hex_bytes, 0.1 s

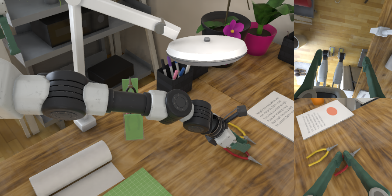R 307 743 647, 69 70 18, 28 -3 -96, 4. L -485 510 910, 0 100 0, 65 0 -76, 124. Camera 783, 0 64 77, 100 1 0

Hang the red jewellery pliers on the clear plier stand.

7E180580E800800800F18800800800800800800000
